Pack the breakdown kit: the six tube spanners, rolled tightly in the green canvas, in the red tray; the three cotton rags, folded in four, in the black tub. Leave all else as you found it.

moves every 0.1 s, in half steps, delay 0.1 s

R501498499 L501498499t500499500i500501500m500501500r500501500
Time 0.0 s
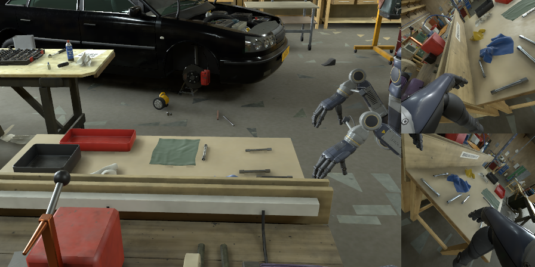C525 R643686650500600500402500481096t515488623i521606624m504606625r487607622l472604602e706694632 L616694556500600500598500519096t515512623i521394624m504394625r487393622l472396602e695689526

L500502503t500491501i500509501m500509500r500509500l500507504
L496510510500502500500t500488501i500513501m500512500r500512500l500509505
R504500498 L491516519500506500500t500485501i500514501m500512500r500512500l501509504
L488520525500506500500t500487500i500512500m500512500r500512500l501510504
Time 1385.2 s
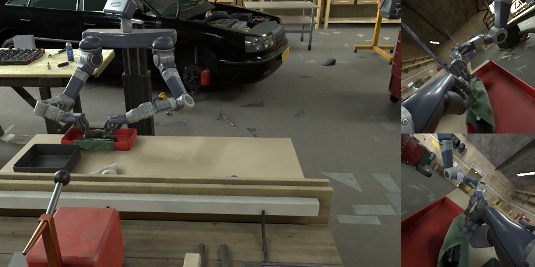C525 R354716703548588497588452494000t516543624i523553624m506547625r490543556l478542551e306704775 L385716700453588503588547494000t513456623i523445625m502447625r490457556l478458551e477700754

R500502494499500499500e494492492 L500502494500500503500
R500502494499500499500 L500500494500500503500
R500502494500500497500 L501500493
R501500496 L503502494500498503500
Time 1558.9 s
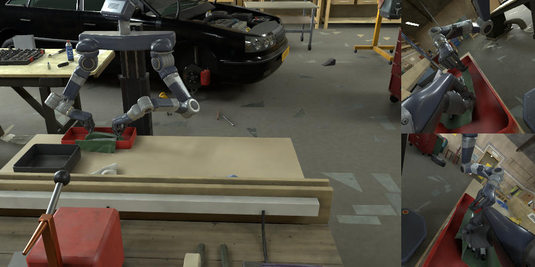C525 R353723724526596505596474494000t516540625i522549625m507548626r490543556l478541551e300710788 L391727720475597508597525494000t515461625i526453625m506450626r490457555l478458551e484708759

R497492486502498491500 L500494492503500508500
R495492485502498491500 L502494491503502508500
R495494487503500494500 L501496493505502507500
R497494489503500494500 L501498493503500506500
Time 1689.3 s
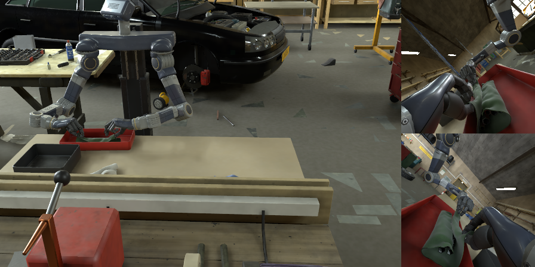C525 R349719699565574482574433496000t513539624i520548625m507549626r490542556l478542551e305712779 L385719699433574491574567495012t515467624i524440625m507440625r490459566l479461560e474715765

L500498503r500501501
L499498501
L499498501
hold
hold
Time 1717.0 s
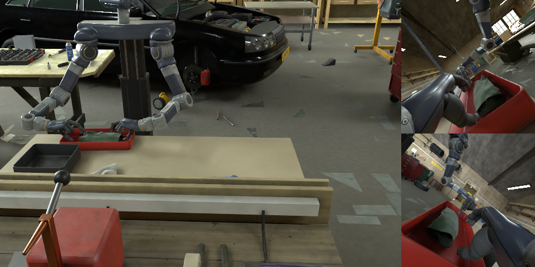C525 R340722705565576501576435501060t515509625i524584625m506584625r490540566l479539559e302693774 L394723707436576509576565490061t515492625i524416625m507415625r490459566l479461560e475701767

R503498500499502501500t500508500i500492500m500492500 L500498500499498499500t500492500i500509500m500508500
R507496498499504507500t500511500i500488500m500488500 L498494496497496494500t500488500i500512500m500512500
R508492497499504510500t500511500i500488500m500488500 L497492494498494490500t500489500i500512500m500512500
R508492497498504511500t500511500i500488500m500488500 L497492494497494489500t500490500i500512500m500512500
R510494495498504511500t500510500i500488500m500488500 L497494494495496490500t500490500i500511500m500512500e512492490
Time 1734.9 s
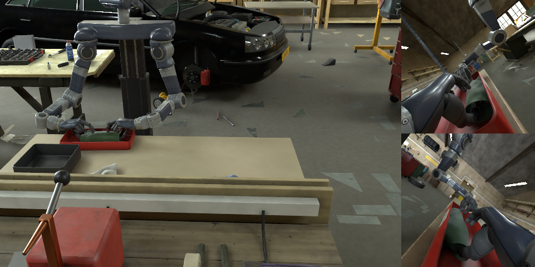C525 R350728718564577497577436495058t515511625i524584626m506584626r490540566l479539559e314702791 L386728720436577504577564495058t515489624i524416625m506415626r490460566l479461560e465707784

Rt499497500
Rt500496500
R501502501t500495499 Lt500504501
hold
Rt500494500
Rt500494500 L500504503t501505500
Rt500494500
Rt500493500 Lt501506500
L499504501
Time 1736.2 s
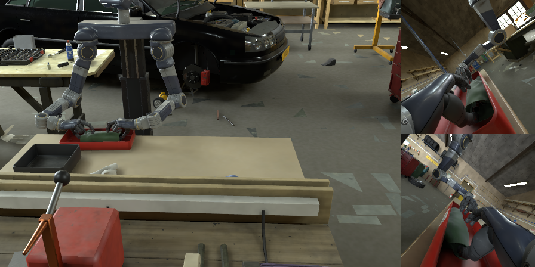C525 R350728718564577497577436495058t517511625i524584626m506584626r490540566l479539559e313702790 L386728720436577504577564495058t516490625i524416625m506415626r490460566l479461560e466706783

R500504494 L501504493t499507500
R501504493t497491499 L501504493
R501504493 L501504493t498507500
R501504493t496491500 L500504494t497507499
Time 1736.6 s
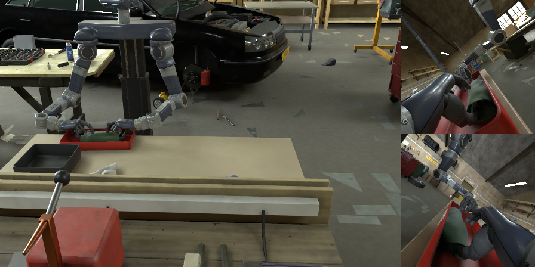C525 R350728716564577497577436495059t517510624i524584626m506584626r490540566l479539559e312702789 L386728718436577504577564495059t517490625i524416625m506415626r490460566l479461560e468706781

R501504493t496491500 L501504493t497507499
R501504493 L501502493t496507499
R500504494t496490499 L500502494
R501504496 L500504494t497507500
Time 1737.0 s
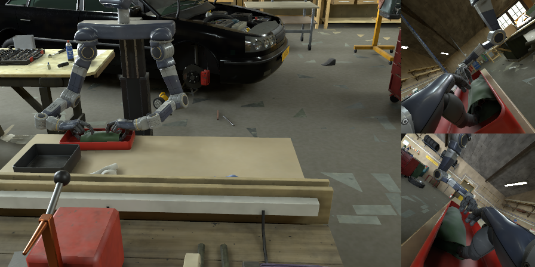C525 R350728715564577497577436495059t516510625i524584626m506584626r490540566l479539559e311701788 L386728717436577504577564495060t515491624i524416625m506415626r490460566l479461560e469705780

R501502496 L500504494t497506500
Rt496491499
hold
L501504499
hold
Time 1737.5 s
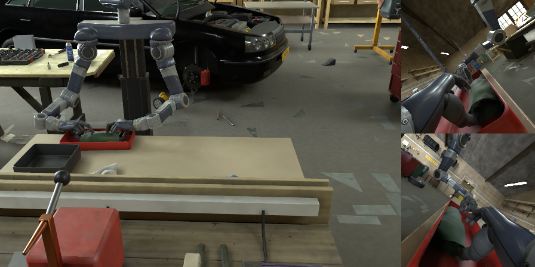C525 R350727714564577497577436495061t514508624i524584626m506584626r490540566l479539559e311701787 L386728716436577504577564495060t515491624i524416625m506415626r490460566l479461560e469705779

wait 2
R496502499499500499500t498493499 L504500498499500501500t497506500
R491498498 L507496495
R486496498 L511494494t497505500
R481492496497500500500 L517492496
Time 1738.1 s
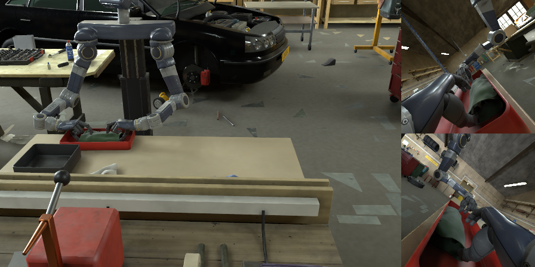C525 R348727714564577496576436495063t513506624i524584626m506584626r490540566l479539559e310701787 L387727715436577504577564495063t514494625i524416625m506415626r490460566l479461560e470705778

R480490498t499496500 L520492496t499502500
R482490499499500501500t500500501 L520492496t501498500
R483490498500498503500t502505501 L520492494501502501500t502495500
R486490495t502507501 L517490491t502495500
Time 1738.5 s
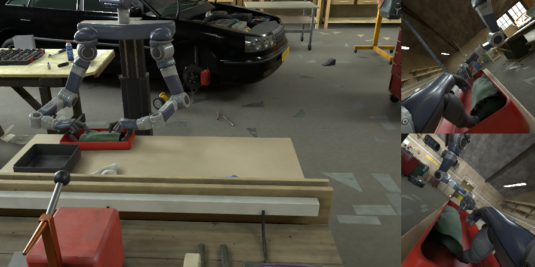C525 R344725713563577496577437496065t513504624i524584626m506584626r490540566l479539559e308699785 L391725714436576504576564495063t513494625i524416625m506415626r490460566l479461560e471704778

R490490491500498500500t502505500 L512490487500504500500t502497500
R492490488501496499500t501503500 L508488483
R494490486501496499500 L505490483499504501500
R495488487499496499500 L505490483499504501500
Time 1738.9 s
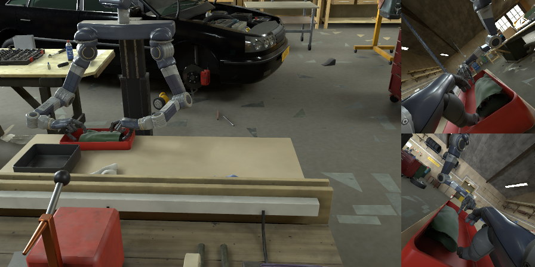C525 R342723710564577498577436497060t515509624i524584626m506584626r490540566l479539559e305697781 L393723710436576506576565493060t515491625i524416625m506415626r490460566l479461560e474702772

R495488487499496499500 L506488484500504500500
R494488489500496500500 L506488484
R494490489500496500500 L506488484500502500500
R497490489 L505490486500504500500
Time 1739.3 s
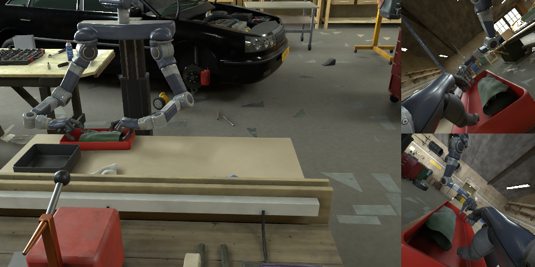C525 R340721707564577500577436500060t515509624i524584626m506584626r490540566l479539559e302694777 L394721706436576508576565491060t515491625i524416625m506415626r490460566l479461560e476700766

R498492493499498499500 L504492490
R498496496 L503496494
L501498499
L501498501
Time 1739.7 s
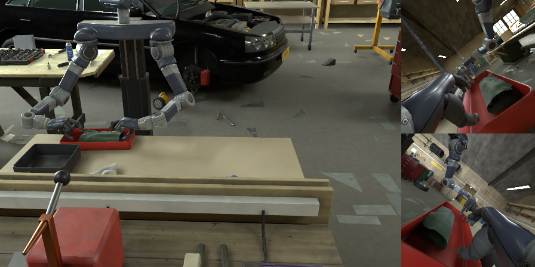C525 R340720705565576500576435501060t515509624i524584626m506584626r490540566l479539559e302693775 L395720704436576509576565490060t515491625i524416625m506415626r490460566l479461560e477699763

R500498503
hold
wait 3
B496500500
B484500500
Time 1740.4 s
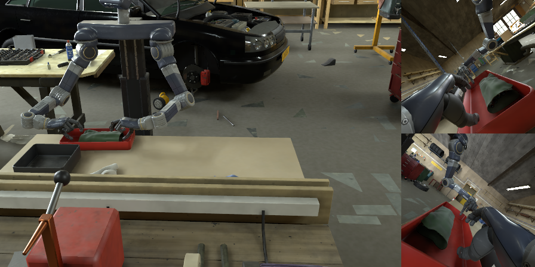C525 R340720706565576500576435501060t515509624i524584626m506584626r490540566l479539559e302693775 L395720704436576509576565490060t515491625i524416625m506415626r490460566l479461560e477699764

B471500499
B467500499
B474500499
B488500500
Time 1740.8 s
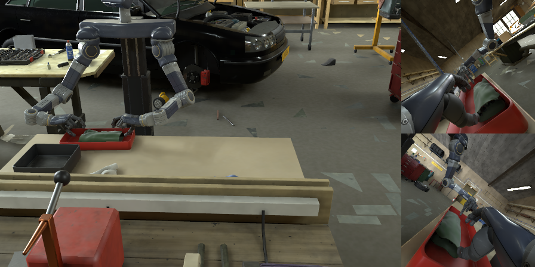C525 R340719720565576499576435501060t515509624i524584626m506584626r490540566l479539559e302693788 L395719719436576508576565490060t515491625i524416625m506415626r490460566l479461560e478699776

hold
hold
hold
hold
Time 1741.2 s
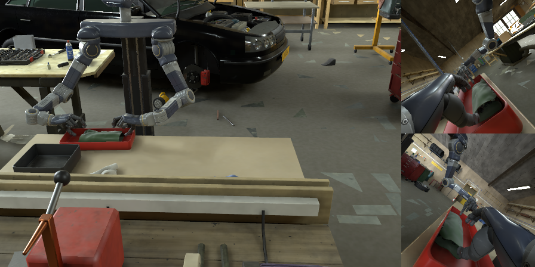C525 R340721717565576500576435500060t515509624i524584626m506584626r490540566l479539559e302693788 L395720716436576509576565491060t515491625i524416625m506415626r490460566l479461560e478699776

hold
hold
hold
hold
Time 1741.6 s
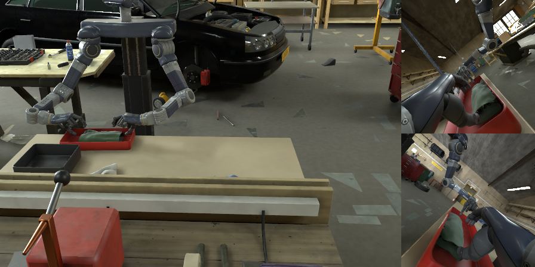C525 R340720719565576500576435501060t515509624i524584626m506584626r490540566l479539559e302693788 L395719717436576509576565490060t515491625i524416625m506415626r490460566l479461560e478699776

hold
R504502504 L497502503
R509506505 L493506505
R511512502 L490510505
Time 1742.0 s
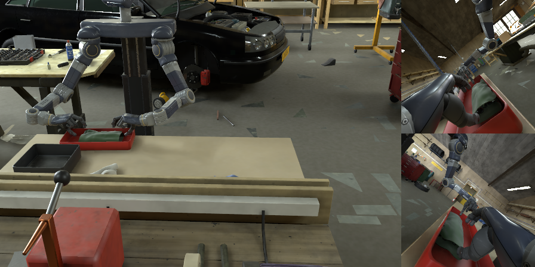C525 R341721719565576500576435501060t515509624i524584626m506584626r490540566l479539559e303694788 L394720717436576509576565490060t515491625i524416625m506415626r490460566l479461560e477699776

R513514501 L489512503
R513516501501500501500 L487514502
R513516504 L487514502
R516514504 L487510502
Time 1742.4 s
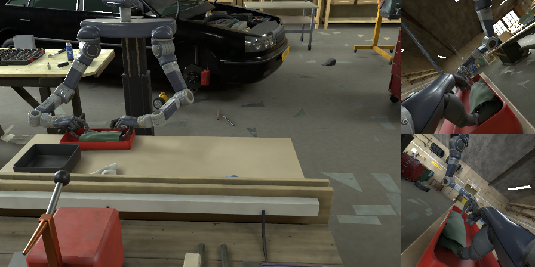C525 R344724719564576501576436500060t515509624i524584626m506584626r490540566l479539559e304695788 L391724717436576509576565490060t515491625i524416625m506415626r490460566l479461560e476699776

R517510502 L486508503
R520506502 L486506503
R520502502 L487504502
R520502502 L487502502
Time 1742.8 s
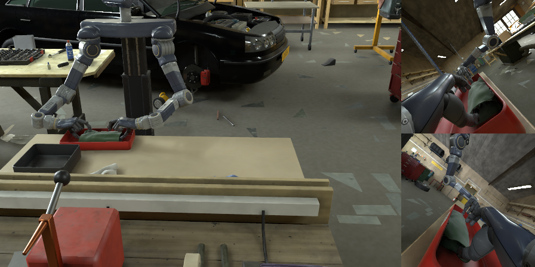C525 R348726719564576501576436500060t515509624i524584626m506584626r490540566l479539559e306696789 L388725718436576509576565490060t515491625i524416625m506415626r490460566l479461560e474700775

R518502501 L490502502
R514500502 L493500502
R510498501 L496500502
hold
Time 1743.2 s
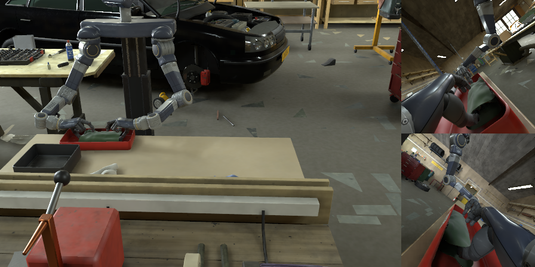C525 R350726719564577501577436500060t515509624i524584626m506584626r490540566l479539559e307697789 L386726718436576509576565490060t515491625i524416625m506415626r490460566l479461560e474700774

L500498503
L500498503
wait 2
R500496503 L500496503499500499500
R502492504499498501500 L500492503
R502488504 L499490501
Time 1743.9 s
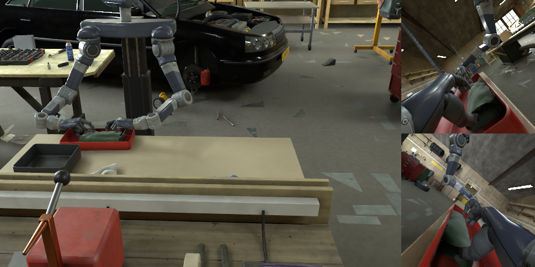C525 R350726719564577500577436500060t515509624i524584626m506584626r490540566l479539559e307697789 L386725718436577508576564490060t515491625i524416625m506415626r490460566l479461560e474700775

R501486501 L499488501
R501486501 L496488502
R503486503 L493490502
R506488503 L490492505
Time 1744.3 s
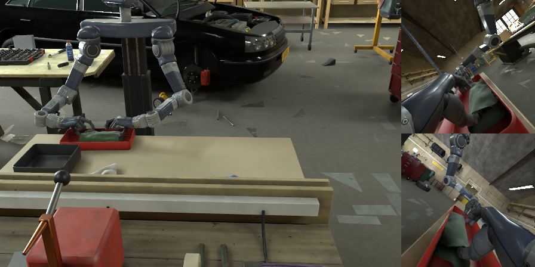C525 R351723719564577501577436501060t515509624i524584626m506584626r490540566l479539559e307697789 L385723718437577508576564490060t515491625i524416625m506415626r490460566l479461560e474699774

R509490502 L490492505
R509492502 L489492506
R507492504 L490494505
R506492505 L492492506
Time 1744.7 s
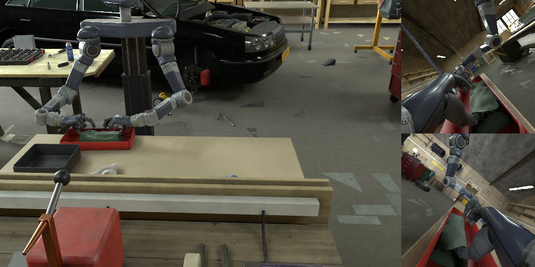C525 R352721719564577501577436501060t515509624i524584626m506584626r490540566l479539559e307697790 L383721718437577508576564490060t515491625i524416625m506415626r490460566l479461560e473700774

R504492504 L495490506
R504492504 L496492504e506496497
L499496504
L500496503
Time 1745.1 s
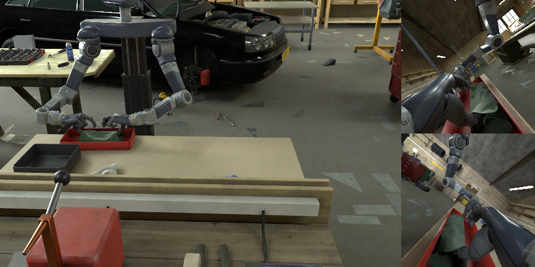C525 R353720719564577501577436501060t515509624i524584626m506584626r490540566l479539559e308697790 L381720719437577508576564490060t515491625i524416625m506415626r490460566l479461560e474699773

hold
hold
L501500501
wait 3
R502496504 L502496504
R500494506e493496502 L500494506
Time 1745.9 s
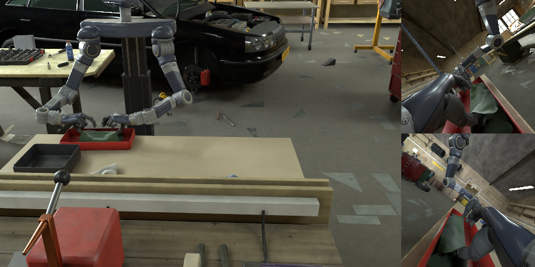C525 R353720719564577501577436501060t515509624i524584626m506584626r490540566l479539559e308697790 L381720719436577508576564490060t515491625i524416625m506415626r490460566l479461560e474699773

R502492507 L500492508
R502490507 L500490511
R503492508 L500490511
R502492510 L502492510
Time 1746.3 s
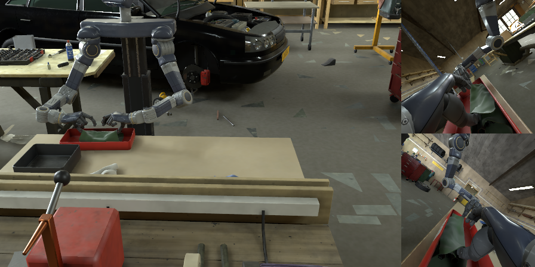C525 R353718721564577501577436501060t515509624i524584626m506584626r490540566l479539559e307697791 L381718721436577508576564490060t515491625i524416625m506415626r490460566l479461560e474700775

R502490510501500499500 L500490508
R502490507 L499490510
R502492507 L500490511
R502492507 L502492510
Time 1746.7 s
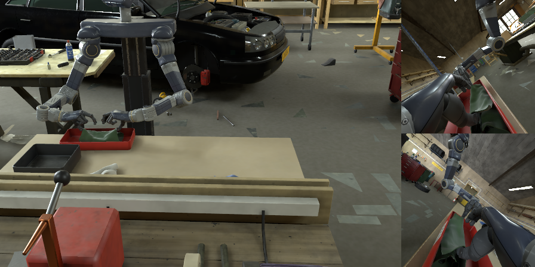C525 R353717722565576501576435501060t515509624i524584626m506584626r490540566l479539559e308698793 L381716722436577508576564490060t515491625i524416625m506415626r490460566l479461560e474700776

R502494507 L502494507
R502496504 L500496506
hold
hold
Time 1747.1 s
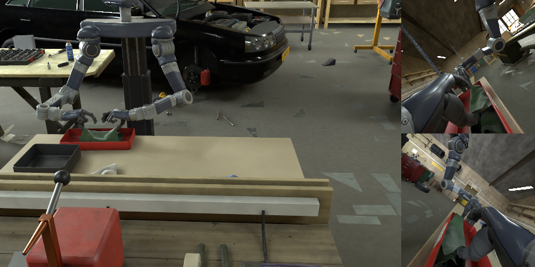C525 R353716723565576501576435501060t515509624i524584626m506584626r490540566l479539559e308698793 L381715723436577508576564490060t515491625i524416625m506415626r490460566l479461560e474700777

L501498501
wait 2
Rt500501500i500499500m500498500 Lt500499500i500502500m500502500
Rt500504500i500495500m500495500 Lt500496500i500505500m500505500
Rm500495500 Lm500505500
Rt500504500i500495500m500494500 Lt500496500i500505500m500505500
Rt500504500i500495500m500494500 Lt500496500i500505500m500505500
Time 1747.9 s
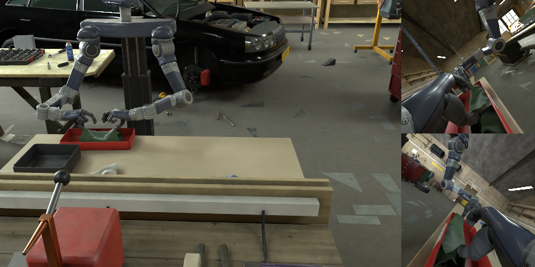C525 R353716723565576501576435501052t515512625i524580626m506580626r490540566l479539559e308698793 L381715723436577508576564490052t515488625i524421625m506420626r490460566l479461560e474700777

Rt500504500i500495500m500494500 Lt500496500i500505500m500505500
Rt500504500i500495500m500494500 Lt500496500i500505500m500506500
Rt500504500i500494500m500494500 Lt500496500i500505500m500506500
Rt500504500i500494500m500494500 Lt500495500i500505500m500506500
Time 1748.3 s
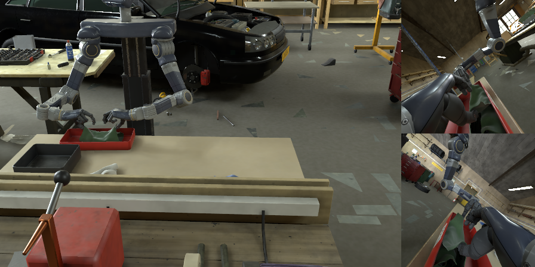C525 R353716723565576501576435501041t515517625i524574626m506572626r490540566l479539559e308698793 L381715723436577508576564490041t515484625i524427626m506427626r490460566l479461560e474700777

Rt500505500i500494500m500494500 Lt500495500i500506500m500506500
Rt500505500i500494500m500494500 Lt500495500i500506500m500506500
Rt500505500i500494500m500494500 Lt500495500i500506500m500506500
Rt500505500i500494500m500494500 Lt500495500i500506500m500506500
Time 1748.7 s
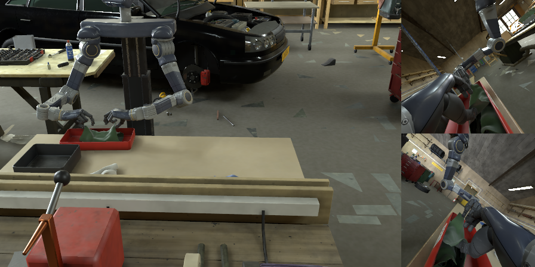C525 R353716723565576501576435501028t515522625i524566626m506564626r490540566l479539559e308698793 L381715723436577508576564490028t515478625i524434626m506435626r490460566l479461560e474700777

Rt500506500i500494500m500494500 Lt500494500i500506500m500506500
Rt500506500i500494500m500494500 Lt500494500i500506500m500506500
Rt500506500i500494500m500494500 Lt500494500i500506500m500506500
Rt500506500i500494500m500494500 Lt500494500i500506500m500506500
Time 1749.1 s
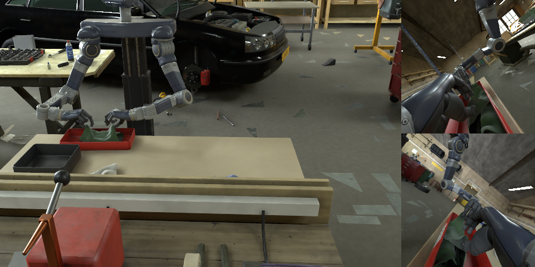C525 R353716723565576501576435501014t515529625i524558626m506557626r490540566l479539559e308698793 L381715723436577508576564490014t515471625i524442626m506442626r490460566l479461560e474700777

Rt500506499i500494499m500493499 Lt500494500i500506500m500506500
Rt500506499i500493499m500493499 Lt500494499i500507499m500506499
Rt500505500i500494499m500495499 Lt500494500i500507499m500506500
Rm500497500 Lt500495500m500505500
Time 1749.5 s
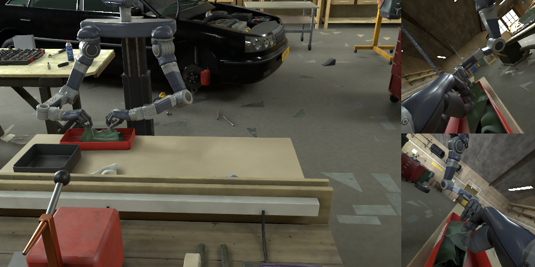C525 R353716723565576501576435501000t515536624i524551625m506549625r490540566l479539559e308698793 L381715723436577508576564490000t515464624i524450625m506450625r490460566l479461560e474700777

R500500503t500505500i499497499 L501500501t500495500m500503500
R497500503t500507499 L504502501t500494499
R497502503 L506502503t499493499
R496502502t500509497m499495497 L506502503t499493499
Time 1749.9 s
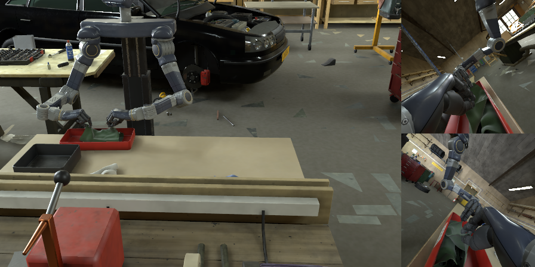C525 R353716723565576501576435501000t515537625i524549625m507549627r490540566l479539559e308698793 L381716723436577508576564490000t516461625i525452625m506452626r490460566l479461560e474700777

R497502503t502518493i498493497m499490494r500501498l500500498 L504502501t500493499i499502499
R499502501t503527489i496489496m498486492r500500497 L504502501i499501499m500503498
R499502501t503528488i496489495m497486492r500500497l501500497 L504502501t501486495i497506498m499508496r500500498l500500498
R496502502i496489495r500500497 L504502501t502477490i496511496m498512493r500500497
